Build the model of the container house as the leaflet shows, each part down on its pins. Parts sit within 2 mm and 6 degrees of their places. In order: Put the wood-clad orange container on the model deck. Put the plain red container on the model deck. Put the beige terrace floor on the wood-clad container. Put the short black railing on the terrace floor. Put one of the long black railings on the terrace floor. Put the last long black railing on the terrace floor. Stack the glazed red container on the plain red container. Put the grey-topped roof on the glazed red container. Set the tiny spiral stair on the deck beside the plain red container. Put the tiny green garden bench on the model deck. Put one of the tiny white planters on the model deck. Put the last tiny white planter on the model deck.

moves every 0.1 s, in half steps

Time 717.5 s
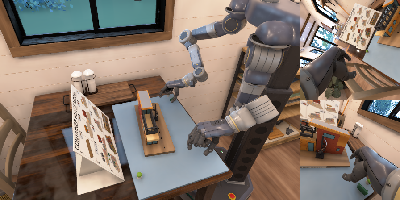C537 R527673483466593486408470524039t515510624i515584625m507544574r490541566l479539559e563610555 L544635357471592474595523478026t515482624i515425625m506456574r490460566l478461559e601647410

R513502536518448498500e482402549
R510502536517448491500e496400551 L504500498499500499500
R510502536512448484500
R510500534506448481500
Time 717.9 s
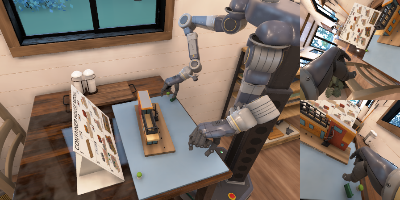C537 R530674491479597485404477482039t515510624i515584625m507544574r490541566l479539559e562588566 L544635357472592474595523478026t515482624i515425625m506456574r490460566l478461559e601647410

R508500532500448476500 L501498501
R507502531496450472500
R505504530492452471500
R505504530489452471500
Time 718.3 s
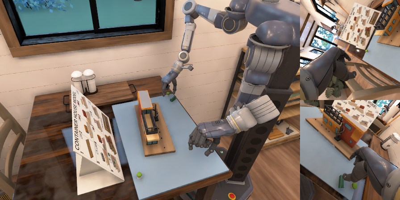C537 R532674498506598479415494448039t515510624i515584625m507544574r490541566l479539559e566570572 L544635357472592474595523478026t515482624i515425625m506456574r490460566l478461559e601647410

R510506536486452471500
R516510542483456474500
R517512538485468481500
R517514526490482490500
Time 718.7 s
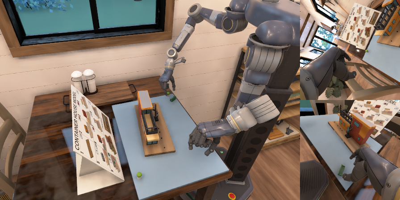C537 R535677506528593474432500427039t515510624i515584625m507544574r490541566l479539559e577577579 L544635357472592474595523478026t515482624i515425625m506456574r490460566l478461559e601647410

R513512512
R507508501
R507510495
R505512494
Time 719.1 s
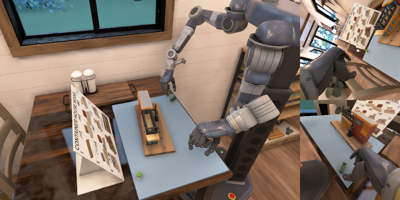C537 R537679507529592474433500426039t515510624i515584625m507544574r490541566l479539559e579581580 L544635357472592474595523478026t515482624i515425625m506456574r490460566l478461559e601647410

R505510494500498500500
R506508497
hold
hold
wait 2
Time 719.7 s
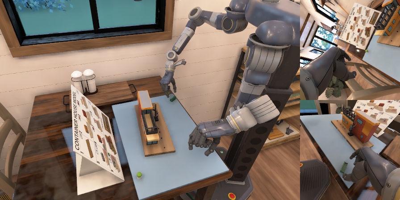C537 R537681507529592474433500425039t515510624i515584625m507544574r490541566l479539559e579582579 L544635357472592474595523478026t515482624i515425625m506456574r490460566l478461559e601647410

L501500499
hold
L501500499
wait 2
R506510497500502500500t500504500i501497500
R510522493t500508500i501493500m500500498r500500498l500500499
R511528491t500503500i500498500m499500500r500499500l501500500
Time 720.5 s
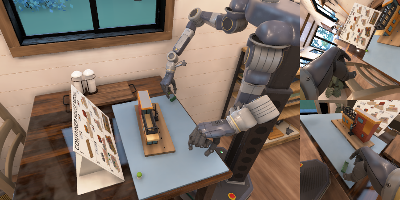C537 R538683506529592474433500426035t515513624i515581625m507544574r490541566l479539559e579584579 L544635357472592474595523478026t515482624i515425625m506456574r490460566l478461559e601647410

R511528491t500499500l500500501
R510522493m500500501r500500501l500500501
R507512495
R503504497
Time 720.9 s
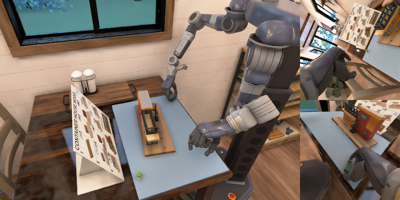C537 R540688505529592474433500426035t515512624i515581625m506544574r490540566l479539560e579588578 L544635357472592474595523478026t515482624i515425625m506456574r490460566l478461559e601647410

hold
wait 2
Rt500509500i500492500
R503500500t500503500i500498500
Rt500507499i501493499m500500498r500500498l500500498
